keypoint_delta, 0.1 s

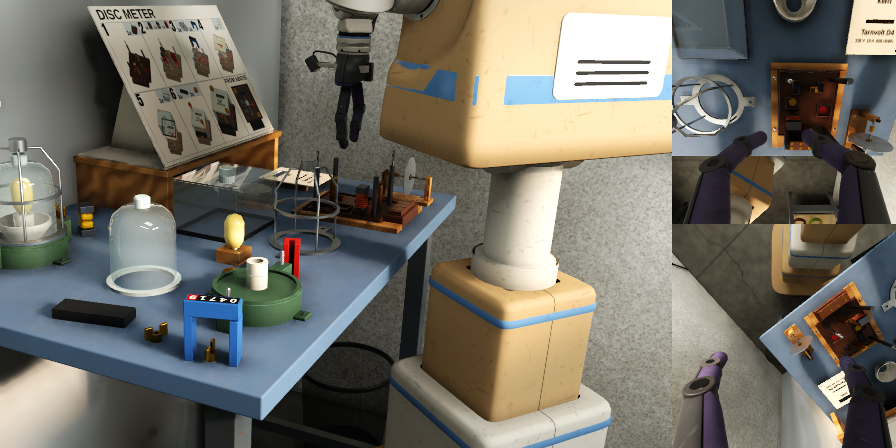R 234 178 1423, 0 100 0, -88 0 -47, 126, tips 0 -74 146, 0 74 147. L 37 258 1290, 1 100 1, 32 -1 95, 39, tips 0 29 146, 0 -27 146. Base. Camera 413, 2 31 95, 100 -5 0

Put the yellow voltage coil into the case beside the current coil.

R499500499500499501500500501 L443487480494500505505499493t500500500i500500500 B500500500
